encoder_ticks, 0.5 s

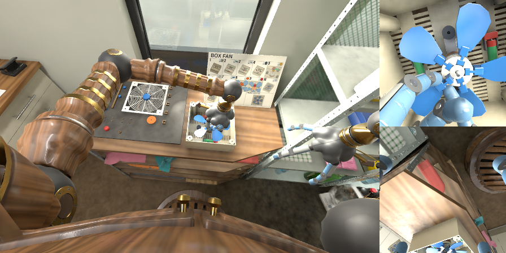R joints -69 -55 90 144 73 -109 -74, 366 -420 213, 9 15 -99, -25 96 12, 195, tips 0 -110 179, 109 0 179, 0 109 179, -109 0 179. L joints 13 77 -105 103 74 -84 -55, 525 -83 83, -1 10 -100, 85 52 4, 106, tips 0 151 152, 16 0 182, 0 26 114, -14 0 181. Torso joints 413. Base. Head 6 60. Camera 101 3 820, 49 5 -87, 10 -100 0
1258,1421,3075,3687,2880,806,1200,195,0,-110,179,109,0,179,0,109,179,-109,0,179,2193,2919,856,3221,2889,1087,1425,106,0,151,152,16,0,182,0,26,114,-14,0,181,413,0,0,2048,2112,2733

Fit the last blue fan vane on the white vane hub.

1258,1421,3075,3687,2880,806,1200,195,0,-110,179,109,0,179,0,109,179,-109,0,179,2193,2917,855,3220,2888,1088,1425,106,0,151,152,10,1,179,0,26,114,-10,-1,178,413,0,0,2048,2110,2733
